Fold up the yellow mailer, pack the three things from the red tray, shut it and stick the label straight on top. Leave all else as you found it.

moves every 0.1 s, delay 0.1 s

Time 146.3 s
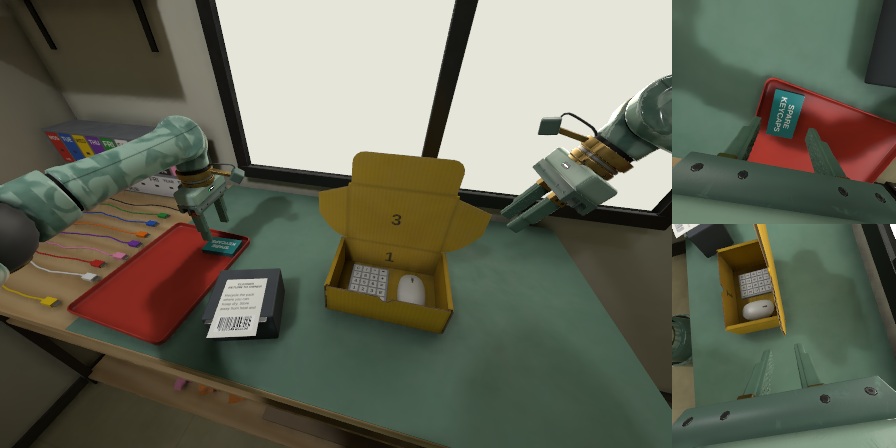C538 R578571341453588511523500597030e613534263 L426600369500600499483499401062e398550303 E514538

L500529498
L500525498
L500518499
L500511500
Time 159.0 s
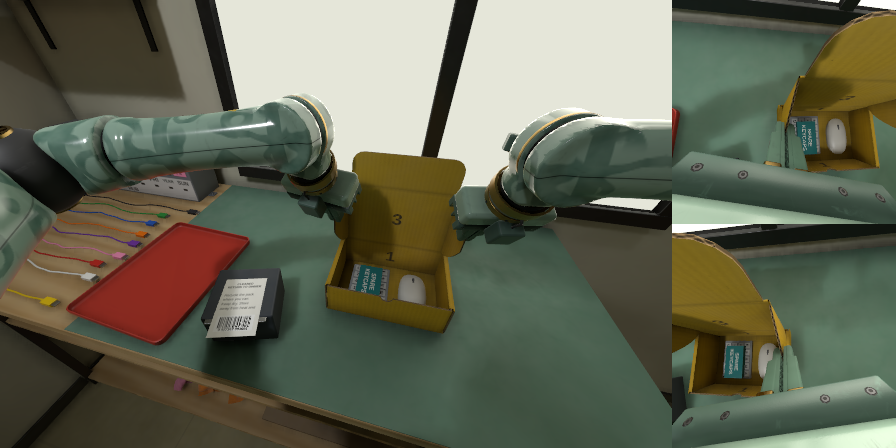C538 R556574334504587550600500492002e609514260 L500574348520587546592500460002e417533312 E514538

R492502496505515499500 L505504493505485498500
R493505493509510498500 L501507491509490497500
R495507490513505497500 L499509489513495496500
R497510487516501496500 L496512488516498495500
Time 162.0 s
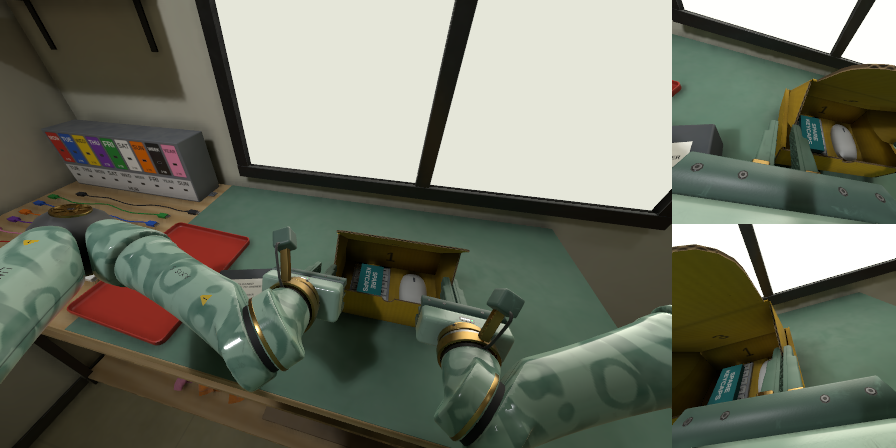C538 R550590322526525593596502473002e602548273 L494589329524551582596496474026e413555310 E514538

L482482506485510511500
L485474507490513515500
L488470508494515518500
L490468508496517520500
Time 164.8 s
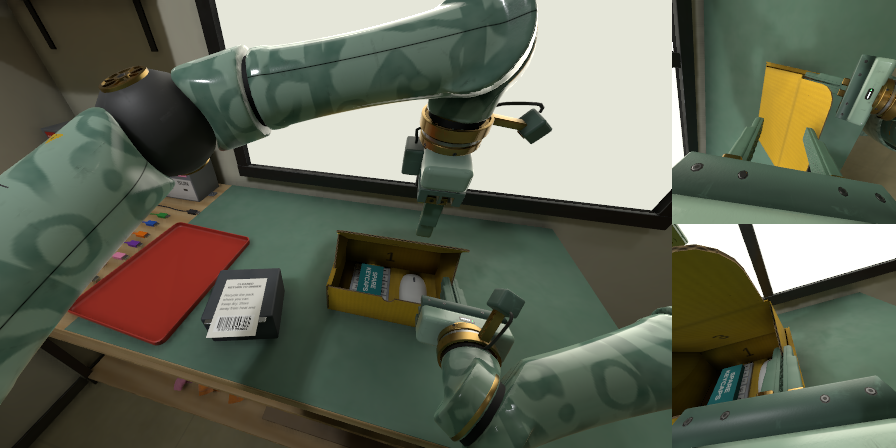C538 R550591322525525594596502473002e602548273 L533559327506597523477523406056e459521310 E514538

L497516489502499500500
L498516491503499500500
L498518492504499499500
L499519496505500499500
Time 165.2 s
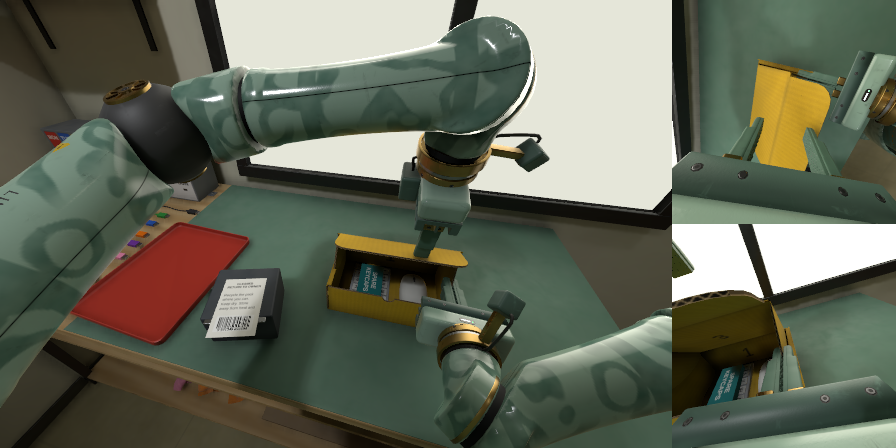C538 R550590322525524594596503473002e603549273 L532565323506596526479527406056e457523311 E514538

L499520499505500499500
L500519502506500498500
L501518505507500498500
L502517508507500499500
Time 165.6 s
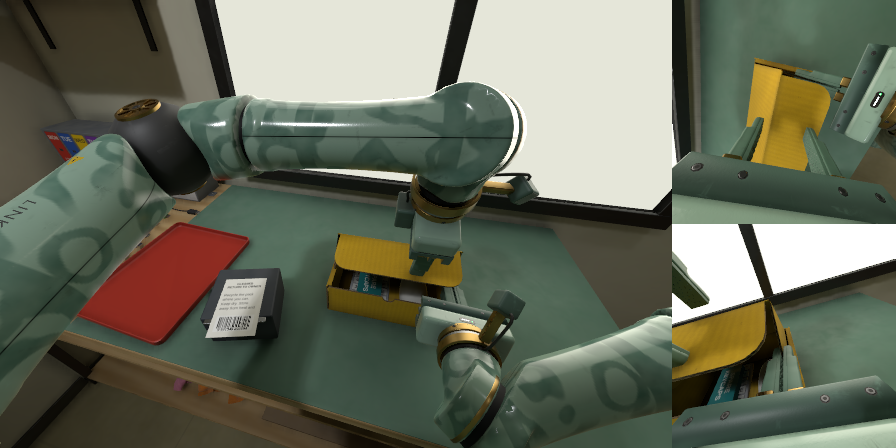C538 R550590322525524594596503473002e603548273 L532573322509594534480535409056e456528313 E514538

L502515510506500499500
L501509507504500499500
L500504503
hold
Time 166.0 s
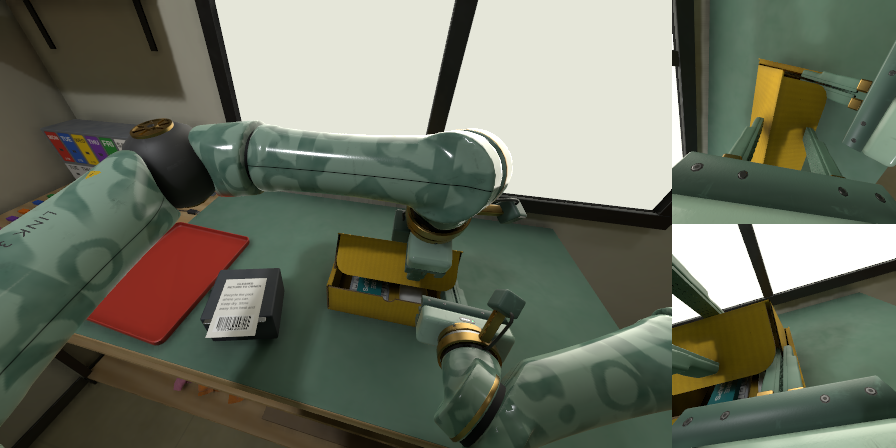C538 R550590322526524594596503473002e603548273 L533578325510591541480542412056e456532314 E514538

hold
L500500499
R499499499500500500512 L500498496499499500500
L500497496
L500497497
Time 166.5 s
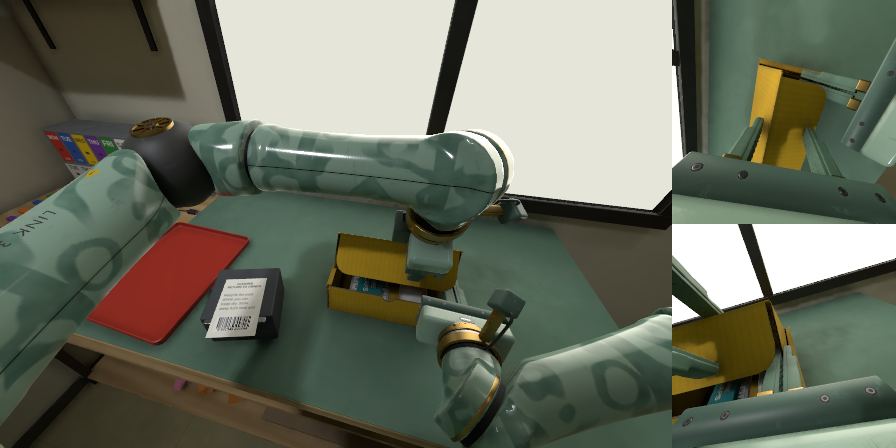C538 R550590322526524594596502473011e603548273 L533578324510591541481542411056e456531313 E514538

R500499498499499500500e503502497 L500498497
R500499496497499501500e506502495 L500498498
R500498488491497501500e513500490 L500498498
R502496482484495502500e521495483
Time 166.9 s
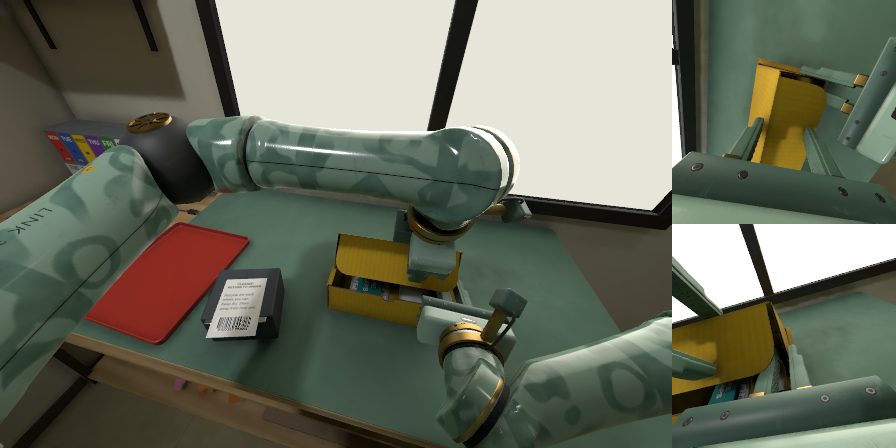C538 R550590321525526593596503474014e604549272 L533577323510591540481542411056e456530313 E514538

R510497484480495505500e529481476
R519498489477496508486 L500500500500500500497
R523499495477497510500
R525497502479496512500 L500501500
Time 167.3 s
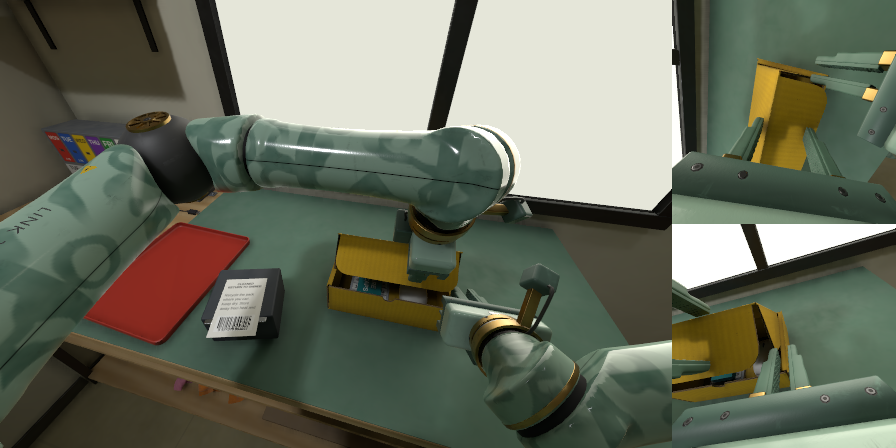C538 R555589315516553583598503480000e615542262 L533577323510591540481542411055e456530313 E514538

R525495515482495513500 L500502499
R525494527485494514500 L500502498
R522498536486494514500 L499502499
R519503541486494513500 L500502499
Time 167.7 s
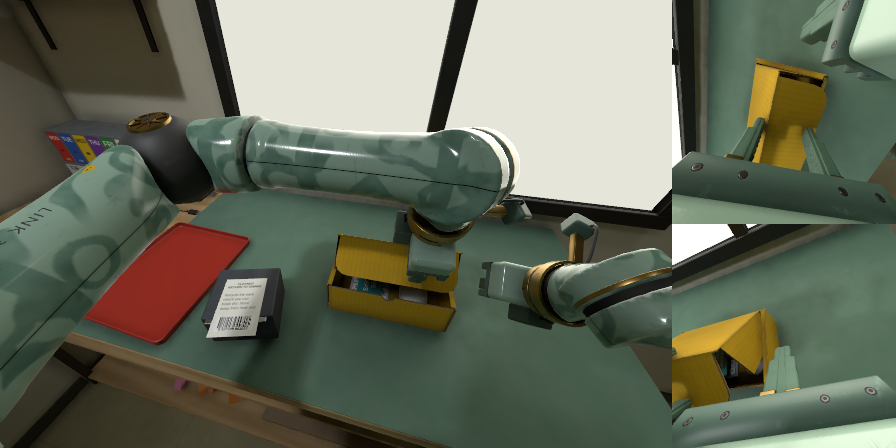C538 R566588321498576565597517483000e627536246 L533577323510591541481542411053e456530313 E514538

R515508544485495512500
R512512546484495511500 L500502500
R508515543485495511500 L500502500
R503517539485495512500 L500502500
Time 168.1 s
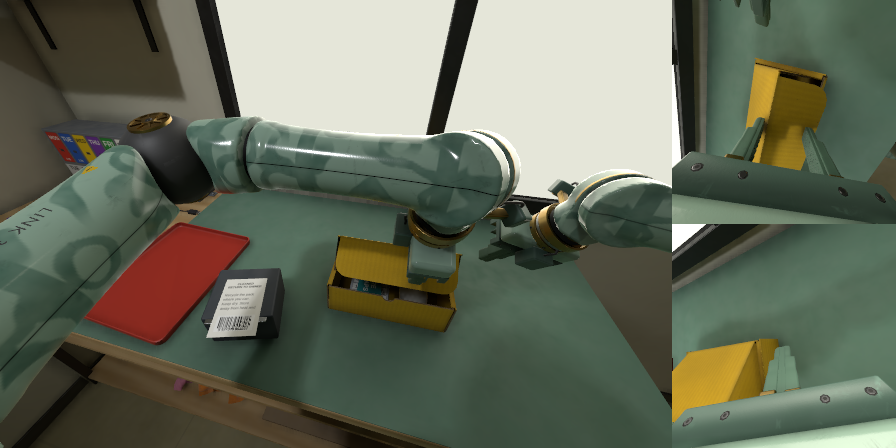C538 R573590340478586546594532485000e622537253 L532578323510591541481542411053e456530313 E514538

R495519530487494514500 L500502500
R486519523490494517500 L500503500
R477517516494495520500
R470515511498495522500 L500502500
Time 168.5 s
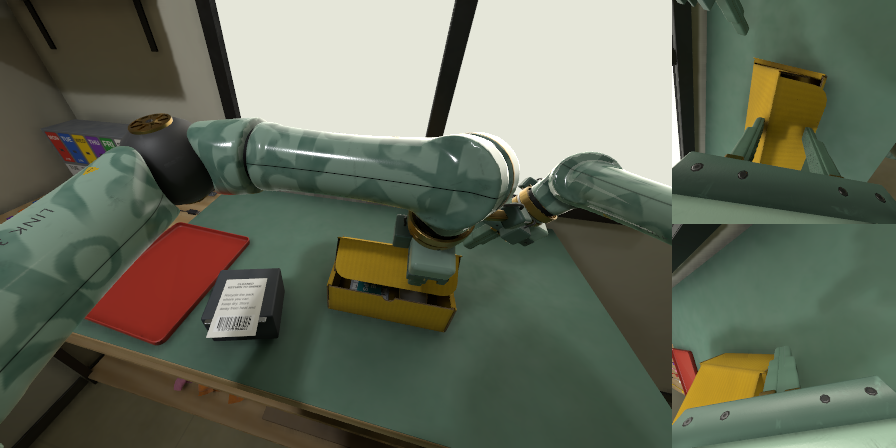C538 R571597354455586526586549485000e609546268 L532578322510591541481542411053e456531313 E514538

R467512507503496523500e482536507 L500502500
R465511505506497524500e484541502 L500502500
R468509501507497523500e487541497 L500502500
R472508497507496521500e487537495 L500503501
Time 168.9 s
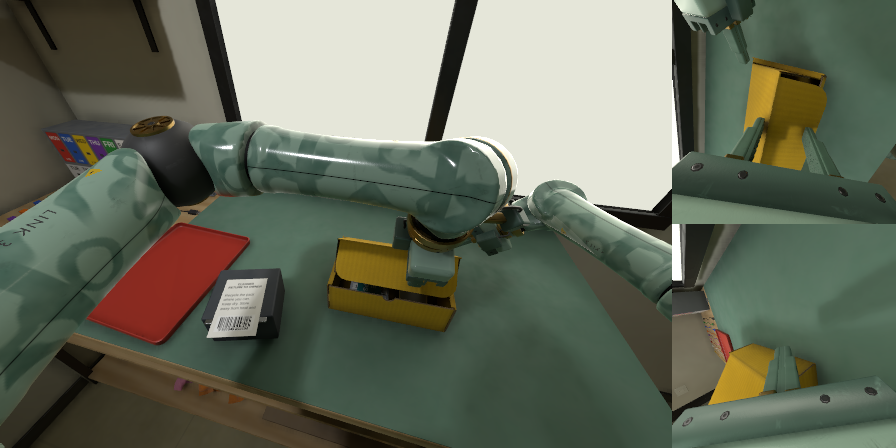C538 R558603358427564524564576492000e600561273 L532579323510591541481542411053e456531314 E514538

R477506494505497518500e488531495 L500503501
R482504493502499514500e490524495 L500503501
R488502492496500509500e492516497 L500503501
R493501492493499505500e495509499 L500503502
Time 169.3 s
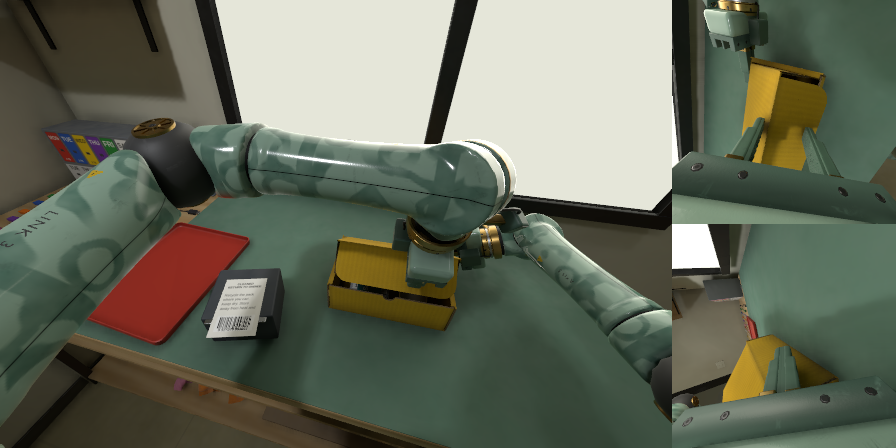C538 R547606356412540524541591500000e595575271 L533580323510591541481542411053e456532314 E514538

R497500495495499503500e497504500
R499500498498500501500
R499500499
hold
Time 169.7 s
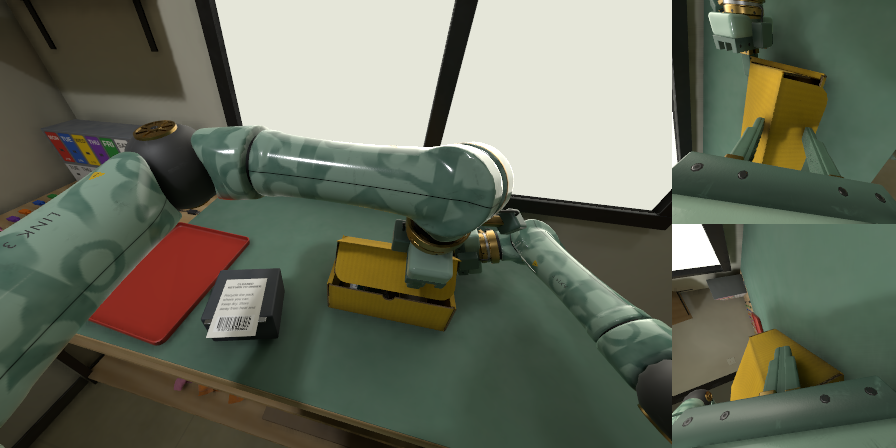C538 R546606354410537521537593493000e593577270 L532581323510591540481541411053e456532314 E514538

L500500501501500500495
L500502503502501500500
L500504506503501499493
L501505509
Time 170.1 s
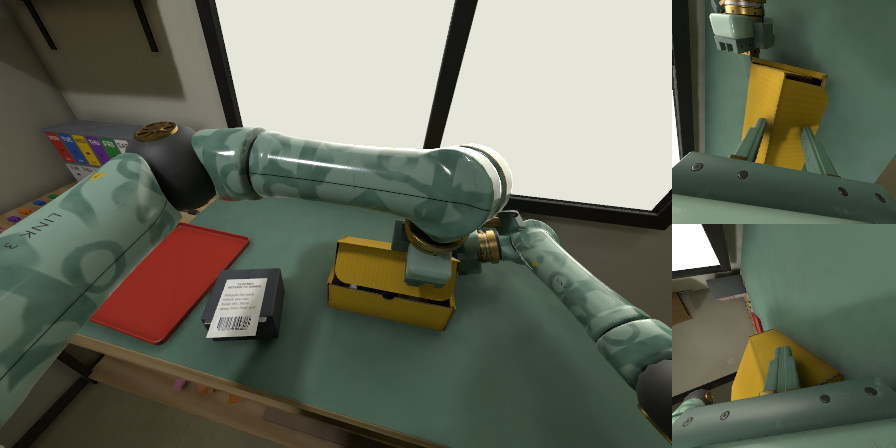C538 R546606354410537521537593493000e593577271 L532581324510590542480543412043e456533314 E514538

L502506511502500499495
L502507510e500512501
L501510508503500500500
L501513505504500499500
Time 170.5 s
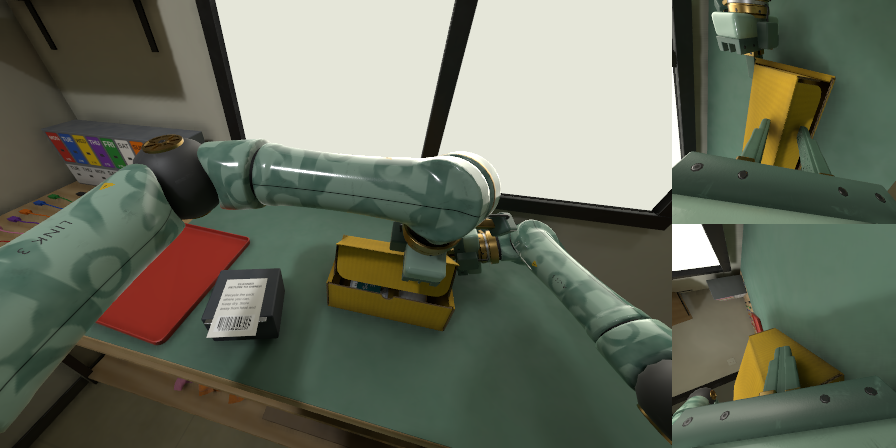C538 R546606354410537521537593493000e593577271 L533584327511589544480545413038e456536314 E514538

L500517501505500499505
L499519500505499499500
L499519499505499499500
L500513500
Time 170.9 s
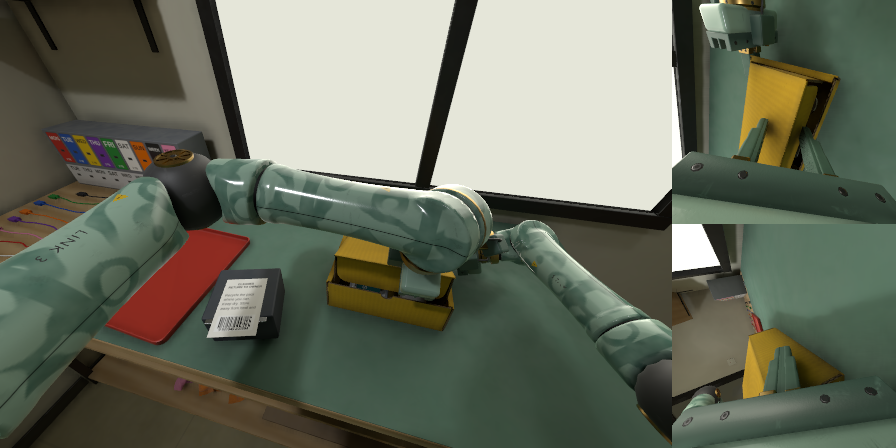C538 R546606354410537521537593493000e593577271 L533590327512586550481551416044e456540315 E514538

L500506501
hold
hold
L499502500492501501503
L498501498484502503512
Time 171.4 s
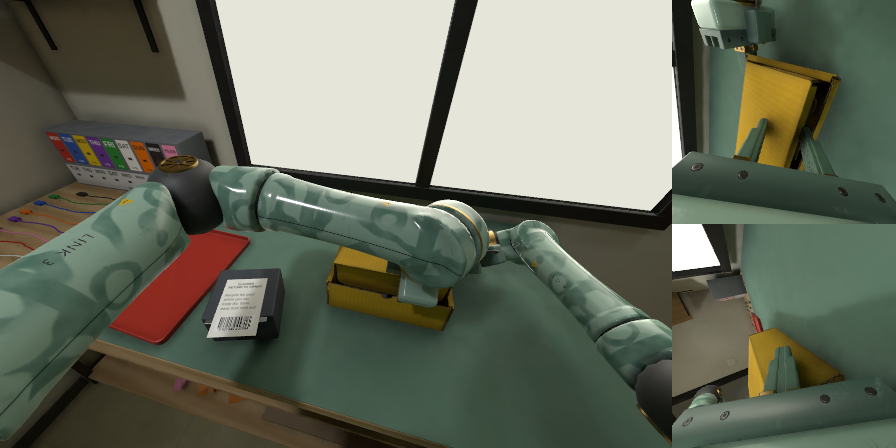C538 R546606354410537521537593493000e593577271 L533592327512585551481553417044e456542315 E514538

L498502496482501504500
L498502495484501504509
L497506493486501504500
L498508493490500503500
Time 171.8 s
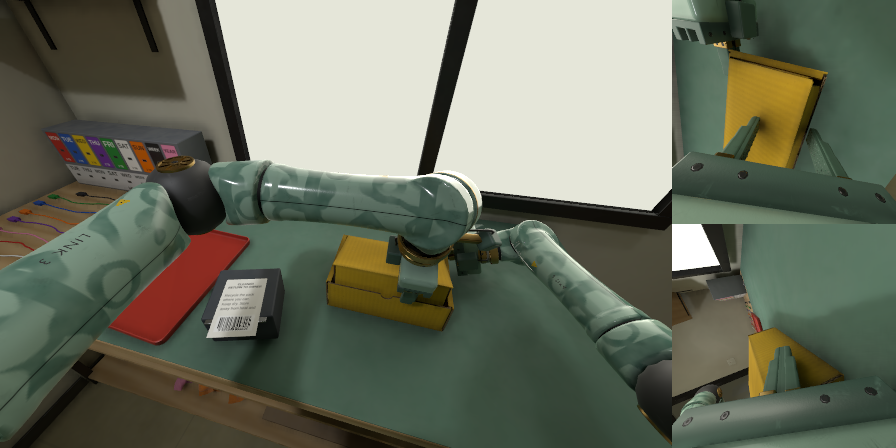C538 R546606354410537521537593493000e593577270 L532593325508595530477531408066e456542315 E514538

L499511494494500501500
L499513495497500501500
L499514496
L499513497499500500500
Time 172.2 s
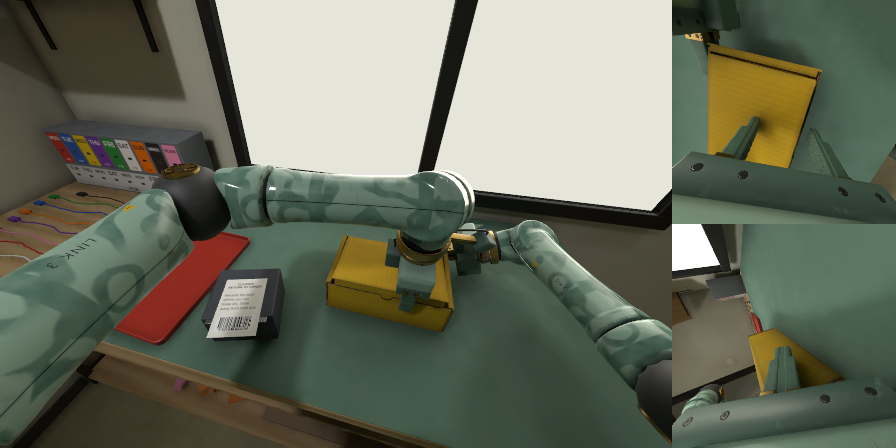C538 R546606354410537521537593493000e593577270 L532597324506598521476521405066e457545314 E514538

L499508498
L499505498
hold
hold
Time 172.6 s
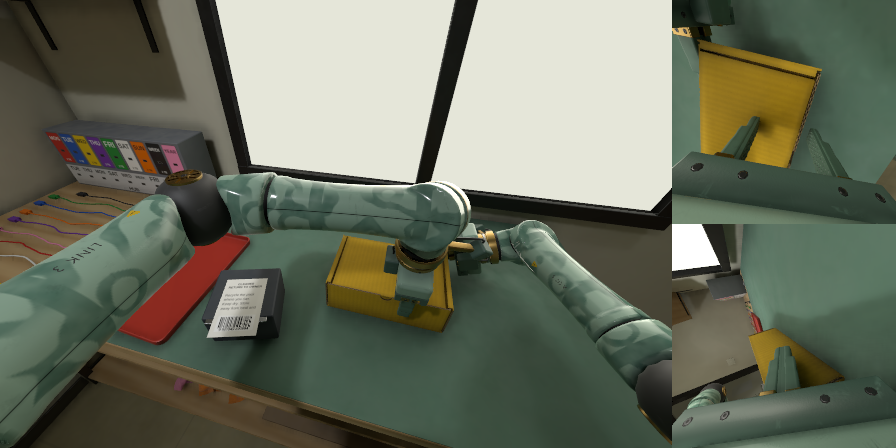C538 R546606354410537521537593493000e593577271 L532600323506598521476522405066e456547315 E514538

R505498502498502497500 L499499498
R511496504497503494500 L497493497498500501474
R515494503498504491500 L495489497
R516494501499504488500 L494488497
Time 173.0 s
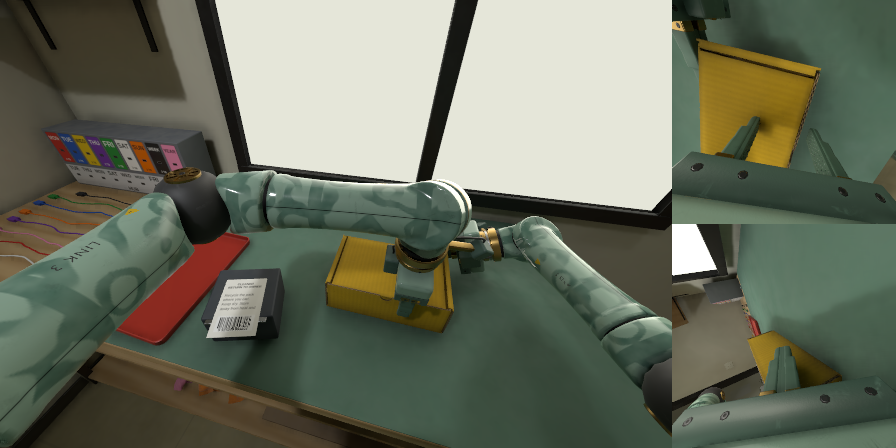C538 R548606355412542522541591490000e594576270 L531599323506598520476521405064e456545314 E514538

R517495500500503485500 L493489497
R517495500500502485500 L493491498
R511497499500502490500 L495494499
R505498499
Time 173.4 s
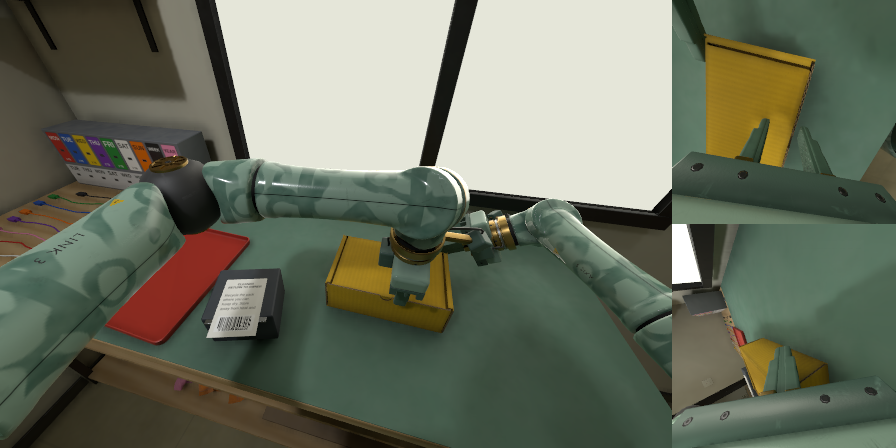C538 R555604355423559526558581487000e601571269 L528594322506598520476521405040e453542315 E514538

hold
hold
R499499499
R499494499e497498500 L500495499e500494499
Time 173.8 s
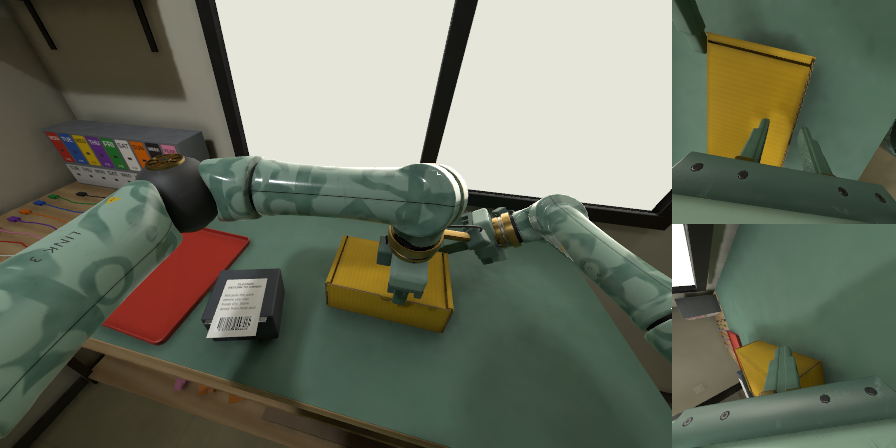C538 R556603355426561527560579487000e602570268 L528594322505598520476520405040e453542315 E514538

R500487499e492493500 L500487499e499483496
R499479499e488485499 L499479498e499473493
R499474498e487480499 L499475498e499468491
R500472499501500499500e487478500 L499473499e499468491
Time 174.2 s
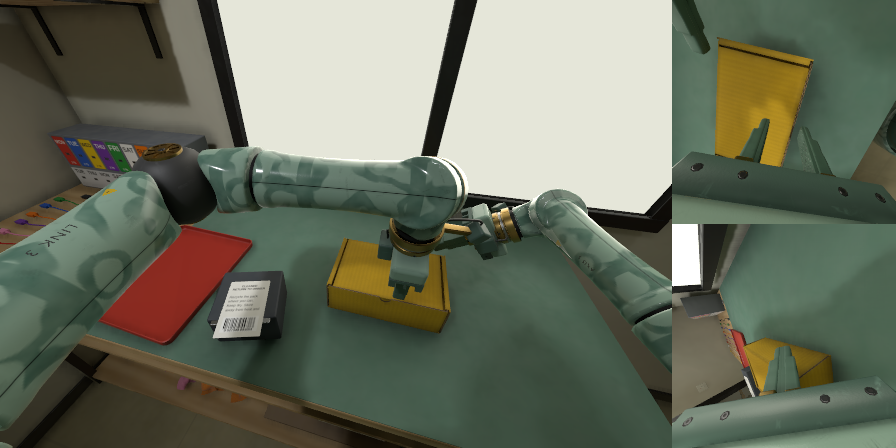C538 R557601358426561527560579487000e600572271 L528592324505598520476520405040e453540316 E514538

R500477500e487477500 L500476499e500474491
R499480499e486476501 L500480499e500478492
R500479499e485474501 L500480499e500477492
R500477499e484472502 L500477500e500476492
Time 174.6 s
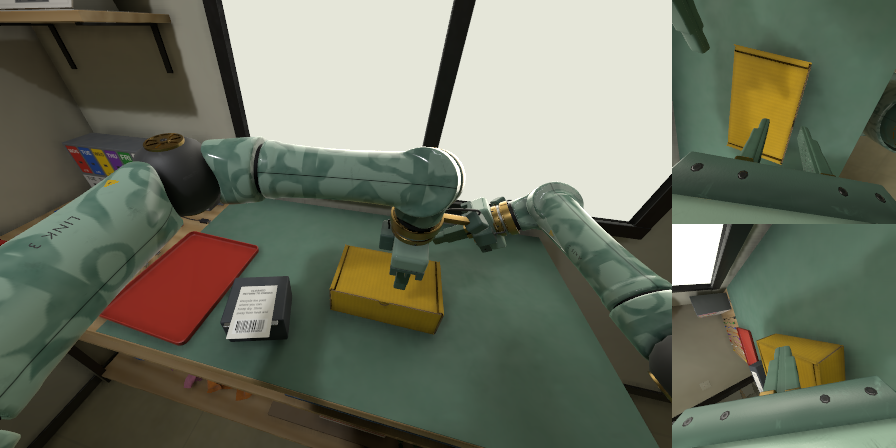C538 R558601362426561527560579488000e595571275 L530592329505598520476520405040e455538317 E514538

R500478500500500500500e483470503 L500477500e500477492
R499480500e482469504 L500480500e500478492
R500481500e481467504 L500480500e500479493
R500484500499500500500e477459507 L500483500e500481493
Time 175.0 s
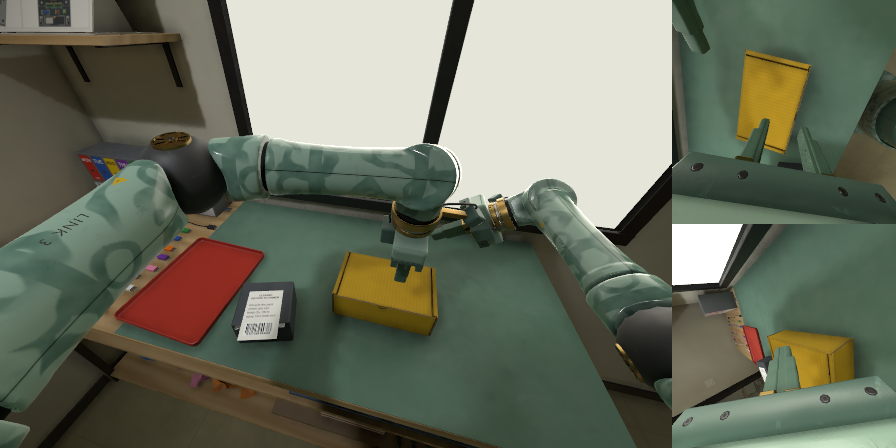C538 R559602367425561527560579488000e589569280 L531593333505598520476520405040e456537317 E514538

R500490500e475456510 L500490500e501488495
R499497499e484475507
Re495495501
hold
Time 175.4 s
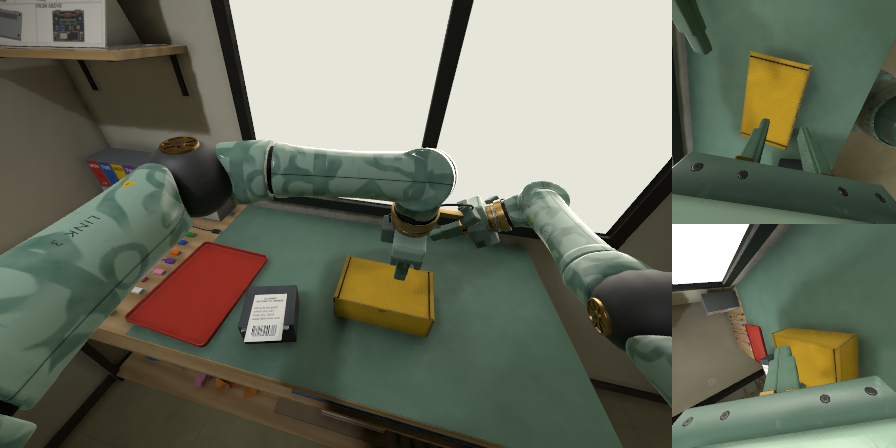C538 R559604369425561526560579487000e581559286 L531595336505598520476520405040e457538318 E514538

hold
hold
R501500497498500494500 L486503496507499498482
R502502491497501489500 L472509492514498497500
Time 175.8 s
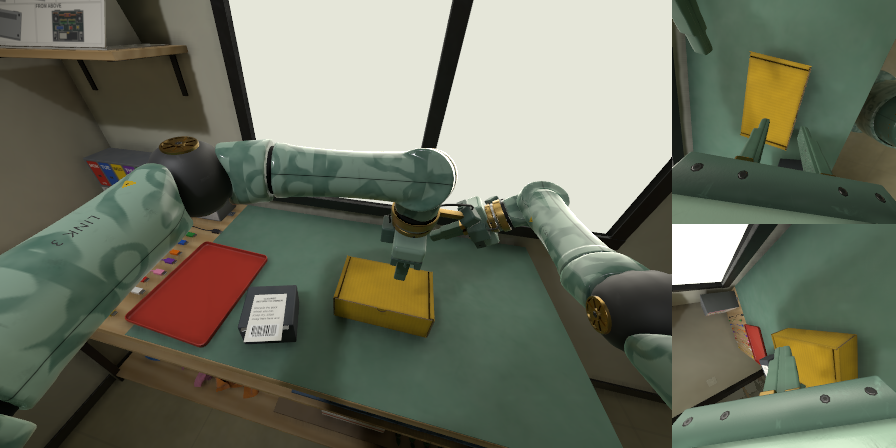C538 R560604369426562526561578487000e581559286 L531595336506598521476522405040e457538317 E514538

R500502486497501487500 L464511490518497497500
R499502484496500485500 L461512489521497496500
R500503484495500483500 L457513488523497496500
R500503484495500483500 L454514488524497496500e475508500
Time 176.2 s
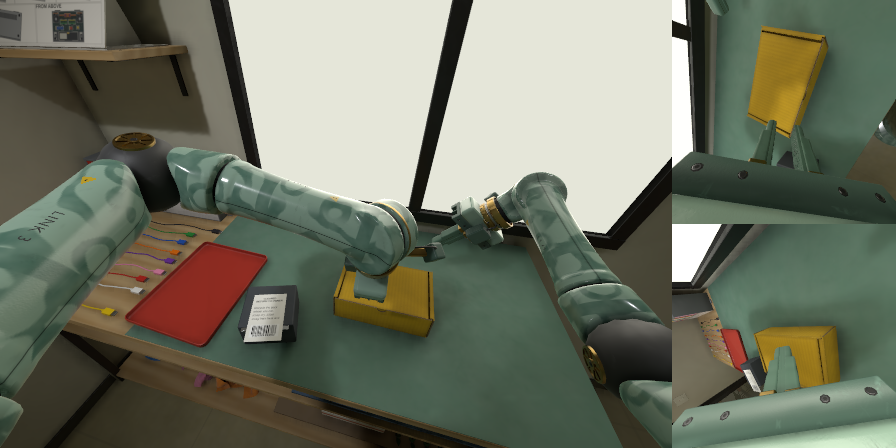C538 R560606363442578522576562482000e584574280 L515601332510587549482550415022e442537319 E514538

R500503484496500483500 L455515488524497496500
R500504484495500483500 L455515487524496496500
R501504485495500484500 L457514487523496496500
R500503486496500486500 L459514487523497496500e490538498
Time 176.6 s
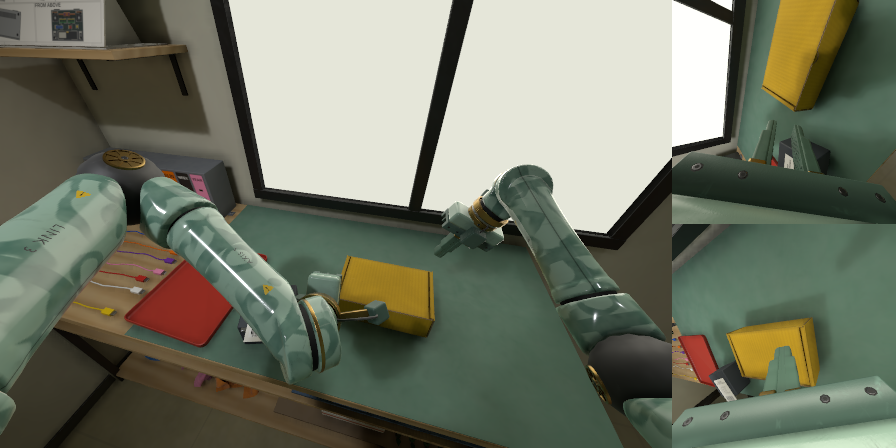C538 R560608356464592517589539478000e585578278 L495607326512563577490577438022e433542319 E514538

R498504486496500488500 L462513487522497497500e478559490
R497504487497500491500 L465513486520497497500e463574478
R496504488498500494500 L468514485517496498500e454574465
R495505490499500497500 L469513484516496499500e455564457
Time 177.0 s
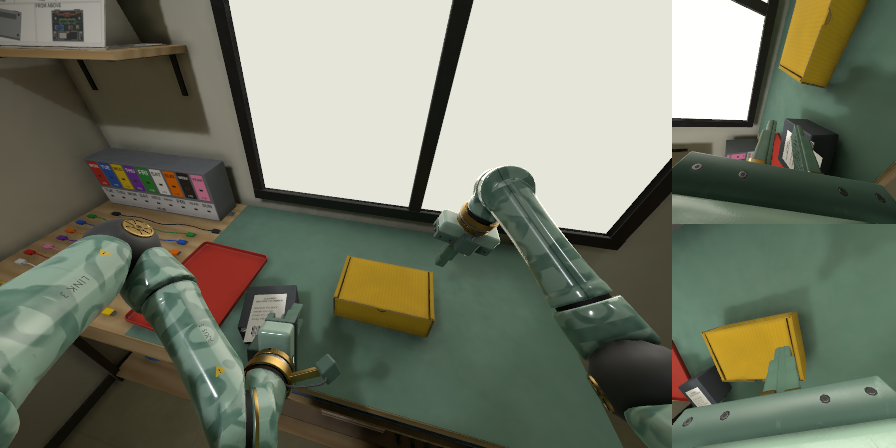C538 R560610351480597513594522476000e586579277 L479613319511537592497593463022e424565314 E514538

R494504491 L470512483516496500500e463547458
R494505491 L472512483515496500500e471535462
R495504492499500500500 L476511484512497500500e478524468
R497502495 L487506491507499500500e488512483
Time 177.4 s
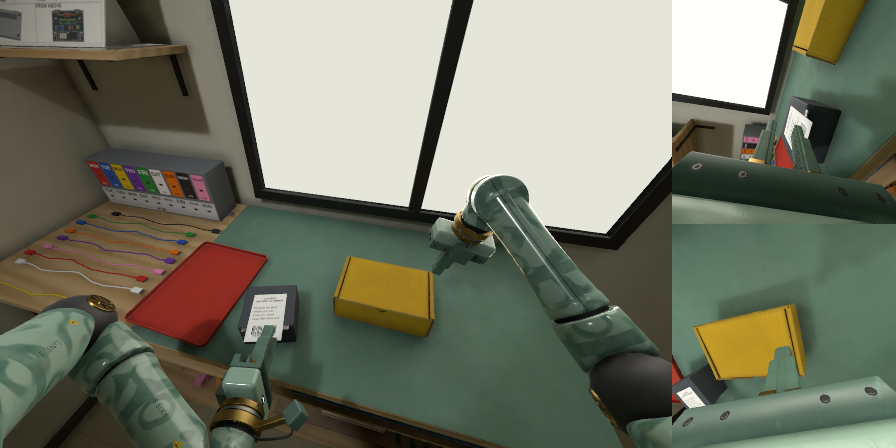C538 R557612347482598512595521476000e586582275 L467618312506517598500599483022e407587297 E514538

Le497504495
L500500500
hold
L499502499501498500500
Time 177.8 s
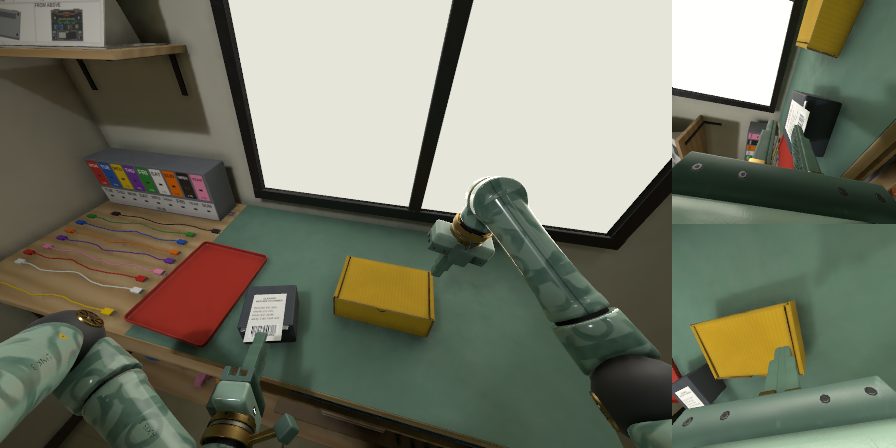C538 R557613346482598512595520476000e586583274 L465619311506513599500599487022e404589292 E514538

L496512497504495500500
L493520497506493500500
L493519501505493500500
L496514507504495500500e501510488
